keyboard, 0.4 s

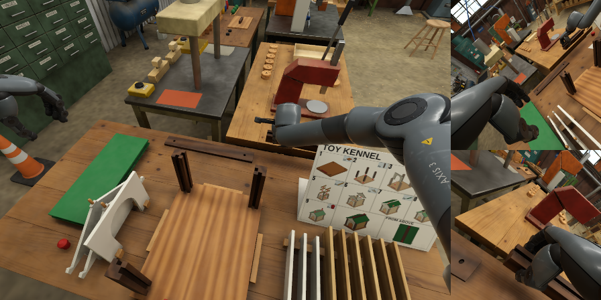R 201 619 618, -1 100 0, 27 0 96, 27, tips 17 24 123, 25 67 124, 6 68 124, -14 68 121. L -385 311 348, 0 100 0, -42 0 -91, 48, tips 17 -14 123, 26 -79 125, 6 -79 124, -15 -79 121. Base. Head 0 49. Camera 759, 0 75 66, 100 0 0

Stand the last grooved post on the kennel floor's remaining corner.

R> r13 x15 L> r12 x1
